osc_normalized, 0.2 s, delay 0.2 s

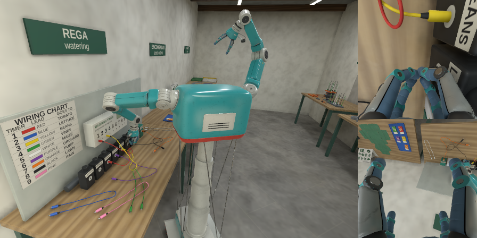R 285 -186 817, 57 28 -77, -26 95 16, 126, tips 0 -73 123, 72 0 123, 0 72 123, -72 0 123. L 340 463 71, 7 11 -99, -30 95 8, 6, tips 0 9 122, 2 0 119, 0 -10 121, -16 0 123. Base. Camera -937 465 777, 89 -26 -36, -26 -96 5

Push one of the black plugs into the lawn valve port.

[0.000, 0.000, 0.000, 0.000, 0.000, 0.000, -1.00, 0.000, 0.000, 0.000, 0.000, 0.000, 0.000, 0.000, 0.000, 0.000, 0.000, 0.000, 0.000, -0.008, -0.010, 0.004, 0.000, 0.000, 0.000, 1.00, 0.000, 0.027, 0.028, 0.044, 0.000, 0.044, 0.000, -0.037, 0.043, -0.040, 0.000, 0.045, 0.000, 0.000, 0.000]
